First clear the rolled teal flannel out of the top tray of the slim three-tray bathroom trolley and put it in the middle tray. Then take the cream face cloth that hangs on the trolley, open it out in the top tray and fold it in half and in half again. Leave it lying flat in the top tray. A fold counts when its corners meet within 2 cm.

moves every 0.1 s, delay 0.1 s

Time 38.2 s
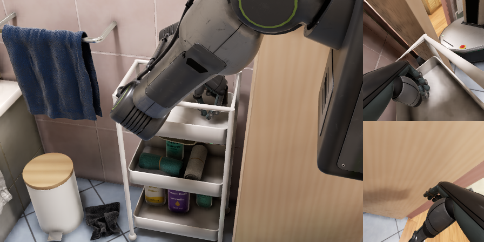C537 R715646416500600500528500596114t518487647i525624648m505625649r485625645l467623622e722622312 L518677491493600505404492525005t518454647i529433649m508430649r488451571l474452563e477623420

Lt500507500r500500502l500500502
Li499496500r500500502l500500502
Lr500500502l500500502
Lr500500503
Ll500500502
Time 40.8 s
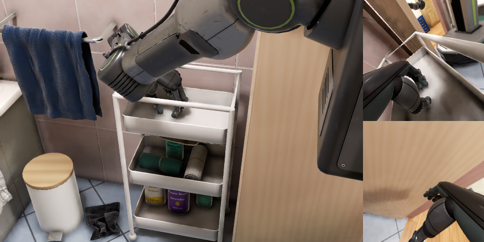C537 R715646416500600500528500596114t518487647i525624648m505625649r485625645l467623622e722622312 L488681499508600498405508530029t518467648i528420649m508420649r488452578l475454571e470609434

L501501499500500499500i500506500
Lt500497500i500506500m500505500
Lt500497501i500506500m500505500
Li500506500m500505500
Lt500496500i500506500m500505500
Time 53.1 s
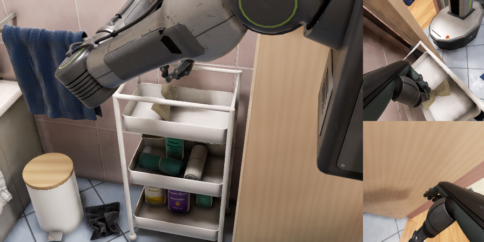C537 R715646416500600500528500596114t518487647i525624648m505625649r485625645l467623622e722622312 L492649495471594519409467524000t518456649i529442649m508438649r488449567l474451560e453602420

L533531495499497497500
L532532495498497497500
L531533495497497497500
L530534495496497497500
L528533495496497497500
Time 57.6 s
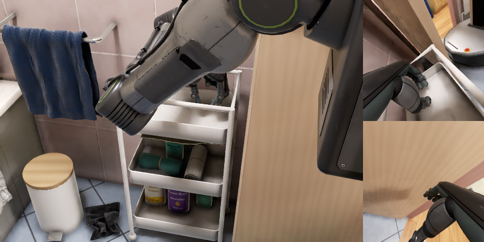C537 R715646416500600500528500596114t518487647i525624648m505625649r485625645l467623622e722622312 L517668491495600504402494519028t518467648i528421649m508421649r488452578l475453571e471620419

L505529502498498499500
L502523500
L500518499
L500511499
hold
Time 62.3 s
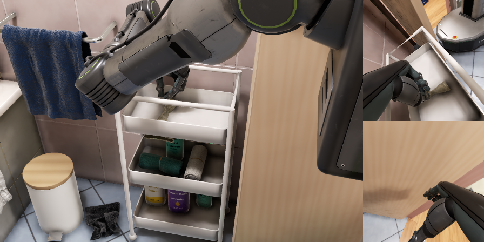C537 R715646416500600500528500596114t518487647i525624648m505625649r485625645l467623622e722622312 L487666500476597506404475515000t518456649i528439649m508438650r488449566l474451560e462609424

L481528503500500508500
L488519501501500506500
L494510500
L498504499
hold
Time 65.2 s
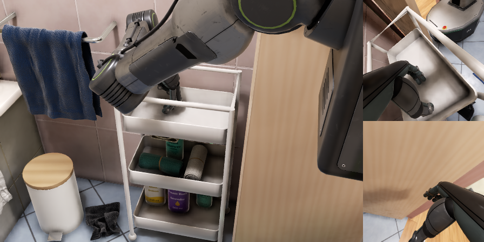C537 R715646416500600500528500596114t518487647i525624648m505625649r485625645l467623622e722622312 L477676504464593509410463521064t518483648i527402647m507402648r488452579l475453571e467611427

L501499499500500499500i501494502
L503490498499500496500i501495501m501497502
L505483496498499491500i501496501m501498501
L506479493497499486500i501499501m500500501
L506481490496499481500i500504501m500503500
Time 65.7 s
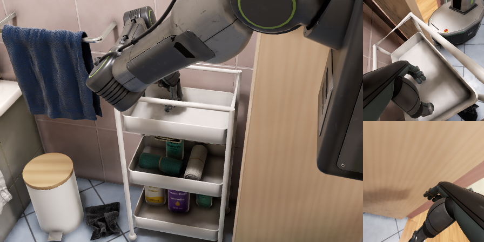C537 R715646416500600500528500596114t518487647i525624648m505625649r485625645l467623622e722622312 L479673503470595507407469522067t518483648i528397649m508400650r488452579l475453571e466610427

L505485489495499479500i500507500m499505500
L504491489495499479500i500507499m500504499
L503494491496499483500i500504499m500503499
L503496494498499488500
hold
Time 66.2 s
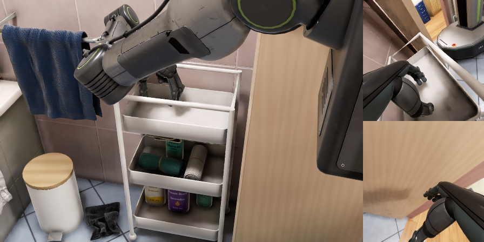C537 R715646416500600500528500596114t518487647i525624648m505625649r485625645l467623622e722622312 L482669499496600501402496521060t518483648i529405649m508405649r488452579l475453571e461605427

L500498498
hold
L500499499
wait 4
L501498499
hold
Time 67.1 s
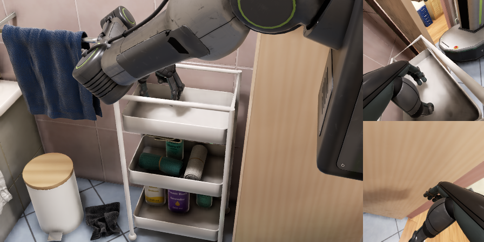C537 R715646416500600500528500596114t518487647i525624648m505625649r485625645l467623622e722622312 L482669498500600500402500521060t518483648i528405649m508405649r488452579l475453571e460605427

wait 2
Lt500499499i500502500m500502500
Lt500496499i500505500m500505500
Lt500492500i500509500m500508500
Lt500490500i500510500m500510500
Lt500489500i500511500m500511500
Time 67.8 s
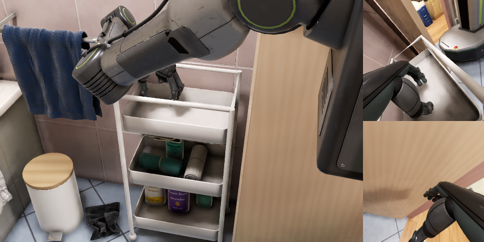C537 R715646416500600500528500596114t518487647i525624648m505625649r485625645l467623622e722622312 L482669498500600500402500521052t518480648i528410649m508410649r488452579l475453571e460605426

Lt500490500i500511500m500511500
Lt500491500i500505500m500505500
Lt500498500i500504500m500504500
Lt500497500
Lt500499500r500500499
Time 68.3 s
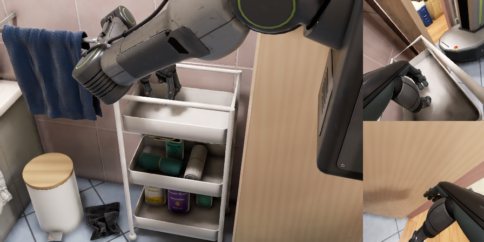C537 R715646416500600500528500596114t518487647i525624648m505625649r485625645l467623622e722622312 L482669498500600500402500521026t518466648i529423649m508423649r488452579l475453571e460605426

Lt500494499i499504499m500503499r500500497l500500497
Lt499499500i500501500m500501500r500501500l500501500
L500499500t500498500i500501500m500501500r499500500l500501500
L496500501500500503500t500501501i500498501m500499501r500500502l500500502
L491502502501500505500i500499500
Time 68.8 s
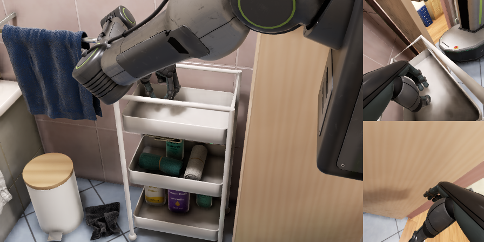C537 R715646416500600500528500596114t518487647i525624648m505625649r485625645l467623622e722622312 L482669498500600500402500521020t518463648i528425649m508425649r488452578l474454570e460605427

L487503502501500507500t500501500
L486503503502500508500
L486503503502500509500
L486503503502500509500
L486505503502500509500
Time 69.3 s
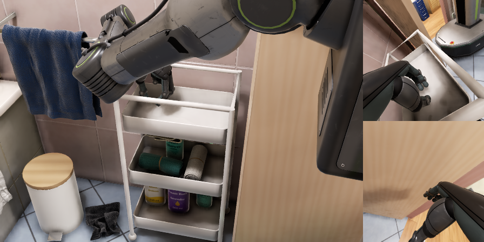C537 R715646416500600500528500596114t518487647i525624648m505625649r485625645l467623622e722622312 L477670500490599502403489521022t518464648i528425649m508424649r488452579l474454571e460604427

L487506503502500508500
L490509502502500506500
L493512501501500504500
L496514500
L498514500
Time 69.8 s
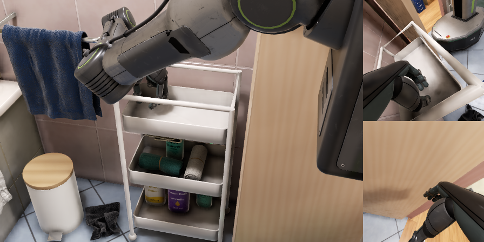C537 R715646416500600500528500596114t518487647i525624648m505625649r485625645l467623622e722622312 L472674501481598504404480520022t518464648i528424649m508424649r488452579l474454571e461605427

L499514499
L500512499
L500508499
hold
L500501499
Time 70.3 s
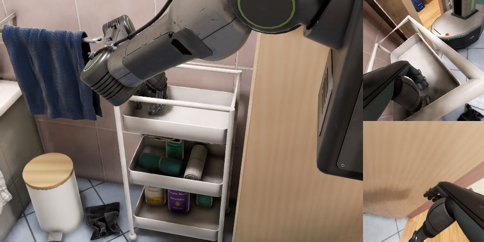C537 R715646416500600500528500596114t518487647i525624648m505625649r485625645l467623622e722622312 L471679501480598504404480520022t518464648i528424649m508424649r488452579l474454571e463607428

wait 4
Lm500500499
L499499499
Li500500501
hold
hold
Lm500500501
hold
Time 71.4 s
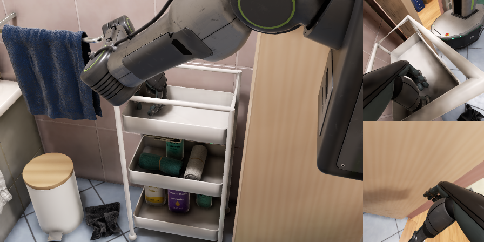C537 R715646416500600500528500596114t518487647i525624648m505625649r485625645l467623622e722622312 L471680501480598504404480520022t518464648i528425650m508424649r488452579l474454571e463607428

L503500499500500498500
L509501498499500495500i500499499
L515501497498500491500
L520502496498500488500
L522502495498500487500m500499500
L522502494497500486500
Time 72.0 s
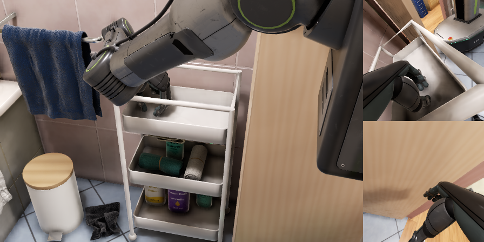C537 R715646416500600500528500596114t518487647i525624648m505625649r485625645l467623622e722622312 L476680500490600502403490521021t518464648i528425649m508425649r488452579l474454571e464607429

L521502495497500487500i500498501m500498500
L518502496498500489500
L513501497499500492500
Lm500498501
hold
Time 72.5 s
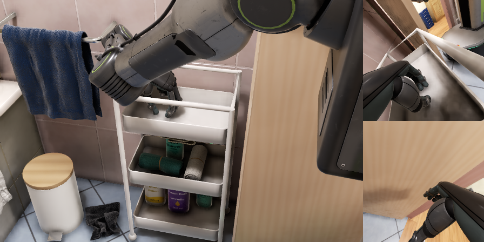C537 R715646416500600500528500596114t518487647i525624648m505625649r485625645l467623622e722622312 L484681499506600499402506521022t518464648i528424649m508425648r488452579l474454571e467608430

L502501499
hold
L501501499i501500500
Lt500498500i500502500m500501500
Lt500495500i500505500m500505500
Li500505500
Lt500495500i500506500m500505500
Lt500496500i500506500m500505500
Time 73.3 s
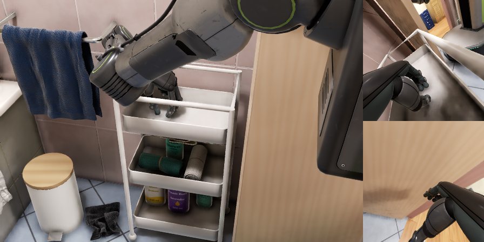C537 R715646416500600500528500596114t518487647i525624648m505625649r485625645l467623622e722622312 L485681498507600499402507521016t518462648i528427649m508427649r488452579l474454571e467609430

Lt500496500i500506500m500505500
Lt500495500i500506500m500505500
Lt500495500i500506500m500505500
Lt500495500i500507500m500505500
Lt500495500i500507499m500505500
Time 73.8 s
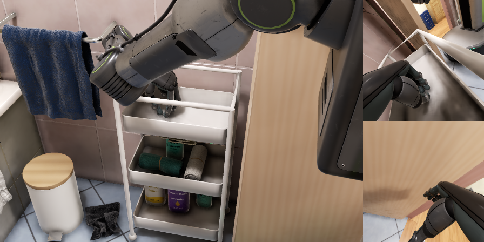C537 R715646416500600500528500596114t518487647i525624648m505625649r485625645l467623622e722622312 L485681498507600499402507521003t518456648i529435650m508434649r488452579l474454571e467609430

Lt500494500i499506499m500505500
Lt500493500m500506500
Lt500492499i499503499m500506499
Lt500493498i500503499m499504498r500500499
Lt501489496i499504499m499505497r500500497l501500497
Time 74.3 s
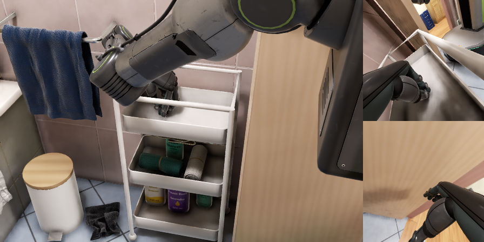C537 R715646416500600500528500596114t518487647i525624648m505625649r485625645l467623622e722622312 L485681498507600499403507521000t518452649i528443649m508440650r488452579l474454571e467609430

Lt502488496m499505497r500500496
Ll501499497
Lr500500496l501499497
Lt502490497l501499497
Lr500500497
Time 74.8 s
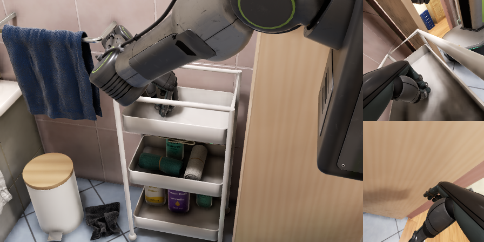C537 R715646416500600500528500596114t518487647i525624648m505625649r485625645l467623622e722622312 L485681498507600499402507521000t517449648i528443649m507440649r489452575l475453567e467609430

Lr500500497l500500497
Lr500499497
Lr500499497l500500497
L499499499t502493497i499502499m500503498l500500499
L499494499501500500500t501503499i501490502m500493500r499501502l501500502
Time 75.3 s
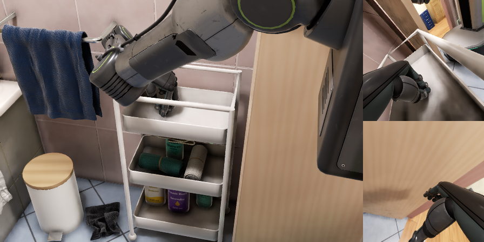C537 R715646416500600500528500596114t518487647i525624648m505625649r485625645l467623622e722622312 L485681498507600499402507521000t517449649i528443649m507440649r489451570l475452563e467609430

L497490499502500499500t501515500i501482501m500487499r499501508l500501504
L496487499503499499500t501520500i502478501m501481500l500501504
L495489499504499498500t500516500i500484500m500485500r500500505
L494495499504499498500r500500502l500500502
L495502499503499498500i499498499r500500502l500500502
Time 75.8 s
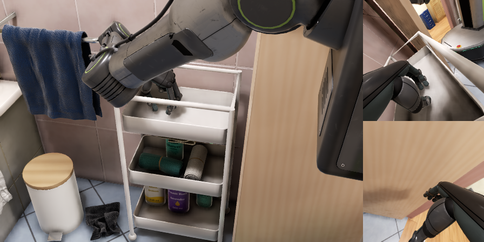C537 R715646416500600500528500596114t518487647i525624648m505625649r485625645l467623622e722622312 L483677499509600503402508520029t518467648i529420650m508421649r488453577l474453567e464608428

L496507500i499500499
L498510500l501500502
L500510500l501500502
L501508499
L501505499
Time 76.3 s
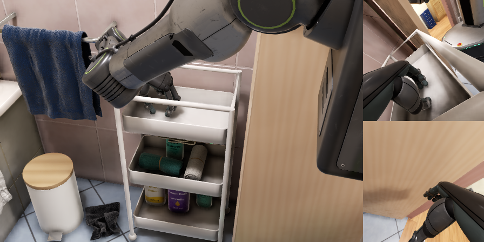C537 R715646416500600500528500596114t518487647i525624648m505625649r485625645l467623622e722622312 L482681499510599504402509520031t518469648i528420649m508420649r488453579l475453570e464608428

hold
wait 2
Lt500498500i500503500m500503500
Lt500497500i500504500m500504500
Li500504500m500504500
Li500504500m500504500
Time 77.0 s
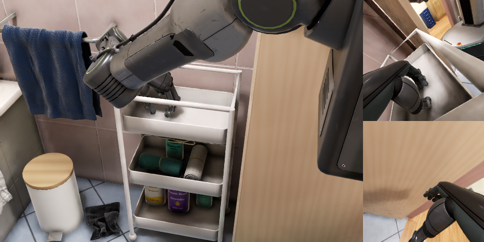C537 R715646416500600500528500596114t518487647i525624648m505625649r485625645l467623622e722622312 L482681499509599505402508520028t518468648i528422649m508422649r488453579l475453571e464608428

Lt500496500i500504500m500504500
Li500504500m500504500
Lt500497500i500505500m500505500
Lt500496500i500505500m500505500
Li500505500m500505500
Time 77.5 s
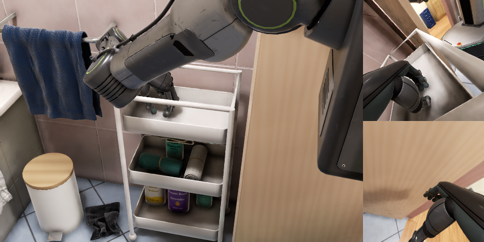C537 R715646416500600500528500596114t518487647i525624648m505625649r485625645l467623622e722622312 L482681499509599505402508520020t518465648i528427649m508428649r488453579l475453571e464608428

Lt500496500i500505500m500505500
Lt500496500i500505500m500505500
Lt500495500i500506500m500505500
Lt500495500i500506500m500505500
Lt500495500i500501500m500505500
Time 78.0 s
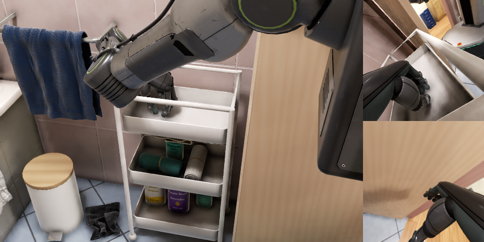C537 R715646416500600500528500596114t518487647i525624648m505625649r485625645l467623622e722622312 L483681499510599505402509520010t518461648i528433650m508434649r488453579l475453571e465608428

Lt500495500m500506500
Lt500494500m500506499
Lt500494499
Lt501493500m499502499
Lt501492499
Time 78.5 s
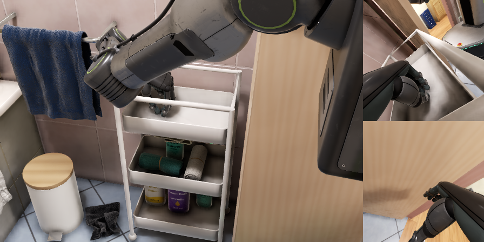C537 R715646416500600500528500596114t518487647i525624648m505625649r485625645l467623622e722622312 L483681499510599505402509520001t517457649i528435650m508440650r488453579l475453571e465608428

Lt501494498i499503499m499504498
Lt501490496i499506498m499508497r500499497l500500498
Lt501489496i499507498r500500496l501500497
hold
Lt501493498r500500496l501499497
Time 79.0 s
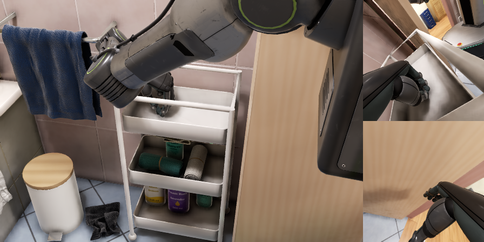C537 R715646416500600500528500596114t518487647i525624648m505625649r485625645l467623622e722622312 L483681499510599505402509520000t518451647i528438648m507442649r488452577l475453569e465608428

Ll501499497
Lr500500497
Lr500499497l500499497
Lr500499497
L499502498r500499497l500500497
L500496498499500502500r500499497l500499497
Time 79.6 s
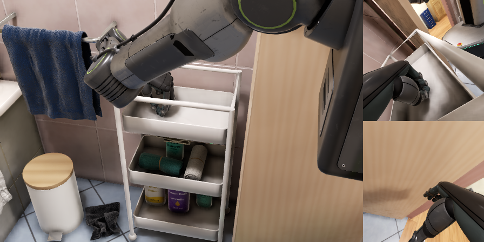C537 R715646416500600500528500596114t518487647i525624648m505625649r485625645l467623622e722622312 L483681499510599505402509520000t519450647i528440648m507442649r488452571l475452564e465608428

L501488499498500503500
L503480499497501505500m500504498r500499498
L506475499497501505500r499498499
L512478497497501505500r499498499
L517484496498501504500r499498499
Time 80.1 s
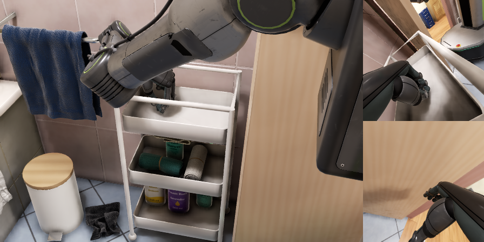C537 R715646416500600500528500596114t518487647i525624648m505625649r485625645l467623622e722622312 L483676499506600502402505520000t519450647i528439649m507443649r488450567l474451561e463607427

L521493495499500504500
L522500495m500500498
L517507496500500502500
L510511497t499497499i500501500m500499499
L504510498t499498500m500499500r500501502l501500502
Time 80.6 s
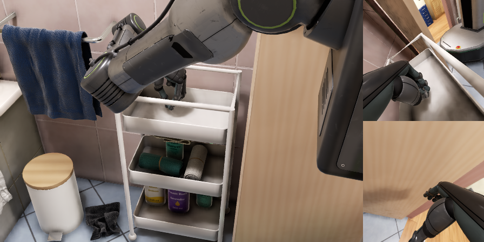C537 R715646416500600500528500596114t518487647i525624648m505625649r485625645l467623622e722622312 L490674497500600500402500521000t519449647i528439649m507442648r488449567l474451561e464610425

Lr500501503l501501503
Lt499499499i499501499r500502503
Lr500501503l500501502
Ll500501502
hold
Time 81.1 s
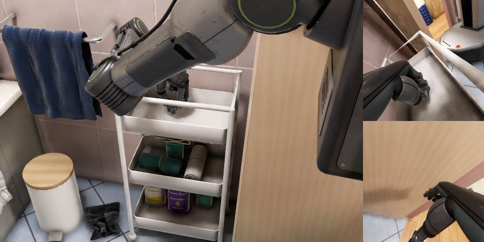C537 R715646416500600500528500596114t518487647i525624648m505625649r485625645l467623622e722622312 L491676497500600500402500521000t519449647i528438649m507441649r488451570l474452563e465611425

L497499500500500499500t500501500i500500501m500498500r500500501
L491498501t499508501i501493501m500490501r500500502l501500502
L484496501500500498500t499516501i502483502m500481502r500502504
L481496501500500498500t499518501i500484501m500482501r500502505
L480496502499500498500t500512500i499489499l500500502
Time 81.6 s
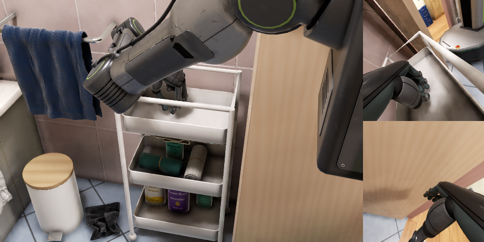C537 R715646416500600500528500596114t518487647i525624648m505625649r485625645l467623622e722622312 L488676497501600500402501521014t518460648i529427650m507428650r488452574l475453567e465610426

L479497502499500498500m500496499
L483501502i500499499r500500502l500500502
L488509501500500499500l500500502
L493514500
L497516499
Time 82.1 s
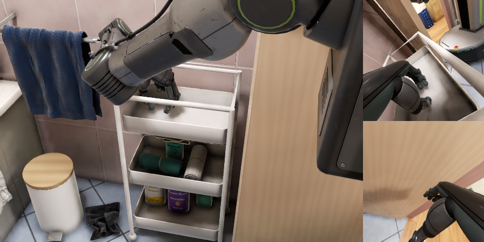C537 R715646416500600500528500596114t518487647i525624648m505625649r485625645l467623622e722622312 L481677498504600499402504521030t518468648i528420649m507421649r488453578l474453569e464607429

L500512499l501501501
L501507499
hold
hold
L500502499500500500500
hold
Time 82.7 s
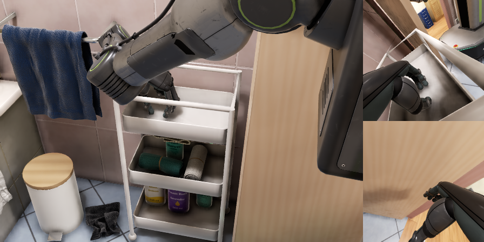C537 R715646416500600500528500596114t518487647i525624648m505625649r485625645l467623622e722622312 L481681498505600499402505521029t518468648i528421649m507421649r488453579l475454570e466608430

Lm500499500
Lm500498501
L505502499500500499500
L512502498500500497500
L518502497499500495500
L520502496499500495500i500498500
L518502496499500495500m501498501
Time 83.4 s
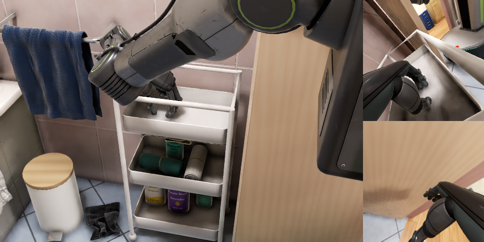C537 R715646416500600500528500596114t518487647i525624648m505625649r485625645l467623622e722622312 L484681498508600499403508521029t518468648i528422649m507421649r488453579l475454570e467608430

L516502497499500496500i500497501m501498501
L511503497t499499501
Lt500498500i499500500m500501500
Lt500493499i499504499m499505499r500499497l500500498
Lr500500496l501500497
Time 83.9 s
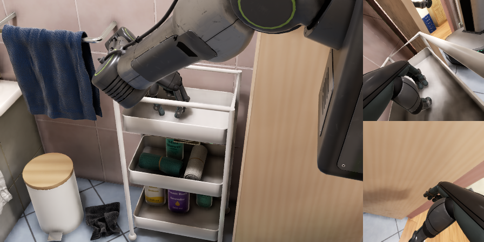C537 R715646416500600500528500596114t518487647i525624648m505625649r485625645l467623622e722622312 L490680497512599498403512521032t518469648i528419650m508420650r488453579l475454570e468610430

L501503498t500496499
Li501501500r500500496l501499497
Lt500501500i501500500m500499500l500499498
Lt500498500i500501500m500501500r500499498
Lt500496500i500502500r500499498l500499498
Lm500502499r500499497l500499497
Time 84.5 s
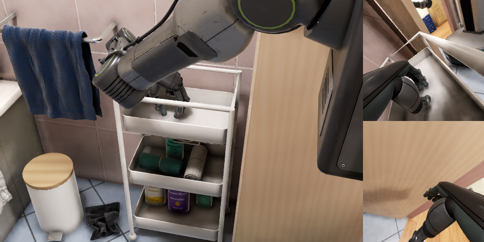C537 R715646416500600500528500596114t518487647i525624648m505625649r485625645l467623622e722622312 L490681497512599497403513521023t518464647i528423649m507424649r488452573l475453566e468610430

Lt500496499i500502499m500502499
Lt500497499i500503499m500503499r500499497l500499497
Lr500499497
Li500501500l500499498
Lr499499498
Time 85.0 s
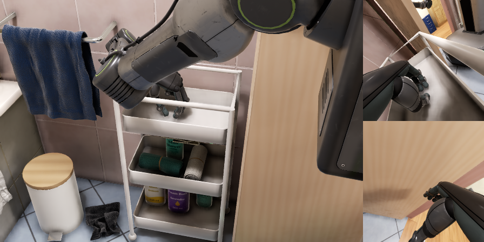C537 R715646416500600500528500596114t518487647i525624648m505625649r485625645l467623622e722622312 L490681497513599497403513521014t518459646i528427648m507428647r488451568l474451561e469610430

Lt500497500i500501500m500501500r499498499
Lt501491498i499504499m500504499
Lt501489497i499506499m500506498
Lt501490497i499506499m500506498
Li500505499
Lt500494498m500504499
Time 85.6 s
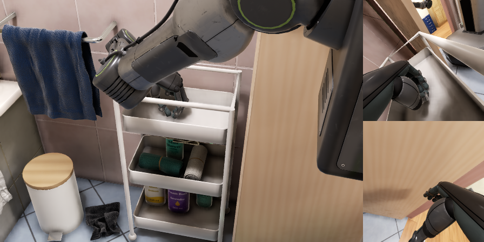C537 R715646416500600500528500596114t518487647i525624648m505625649r485625645l467623622e722622312 L490681497513599497403513521003t519451644i527430647m507431646r488449567l474450561e469610430

Lt500493498i500504499
Li499504499m500505499
Lt500492498i499505499
L500499499
L500498499t500491497i499506499m499506498r500500499
L500497499
L500496499t500490497i499506498
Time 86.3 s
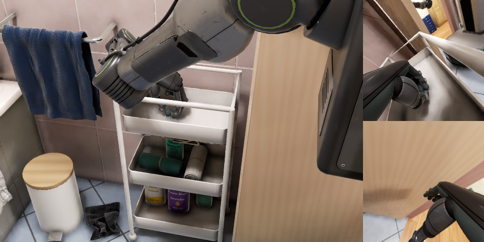C537 R715646416500600500528500596114t518487647i525624648m505625649r485625645l467623622e722622312 L490681497513599497403513521001t519451645i527432648m507433648r488449567l474450561e468610430

L501493500501500502500i499506498m500507498
L502486499501500503500
L504480499501500505500t501489496i499507498
L506476498501500505500
L512478497501500506500m499507497
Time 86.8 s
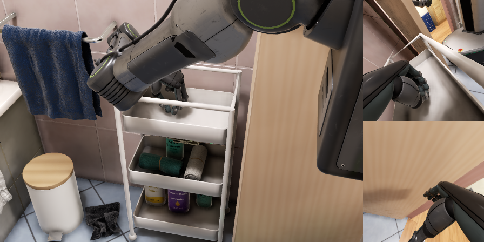C537 R715646416500600500528500596114t518487647i525624648m505625649r485625645l467623622e722622312 L490677497509600498403509521001t519451646i527433648m508434648r488449567l474450561e466610428

L518482495501499506500t501488496i499507498
L523490495501499505500
L525500494501500504500m500507497
L521508495501500503500t501487495i499508497
L513514496
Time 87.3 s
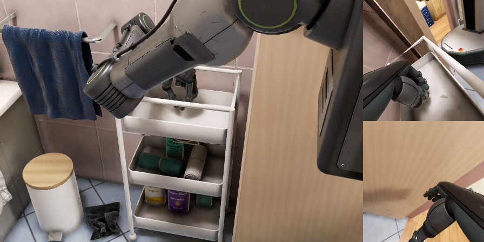C537 R715646416500600500528500596114t518487647i525624648m505625649r485625645l467623622e722622312 L498672495501600500402501521000t519452646i527433649m507434648r488449567l474450561e465612424

L506514498
Lm500508496
hold
L500501500
hold
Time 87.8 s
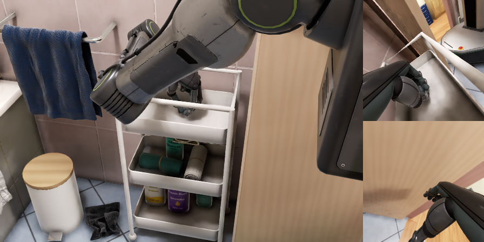C537 R715646416500600500528500596114t518487647i525624648m505625649r485625645l467623622e722622312 L500677495500600500402500521000t520452646i528433649m508434648r488449567l474450561e468615423

hold
hold
L503490499500500499500
L506480498500500498500
L509469497500500496500
L512464496499500495500
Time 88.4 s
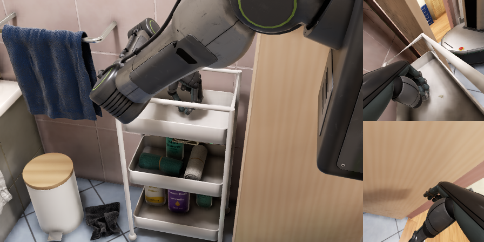C537 R715646416500600500528500596114t518487647i525624648m505625649r485625645l467623622e722622312 L501675495501600500402501521000t520452646i528433649m508434648r488449567l474450561e467614423

L517465495499500494500
L523469494498500493500
L530475493498500491500
L533483492498500490500
L530496493498500491500
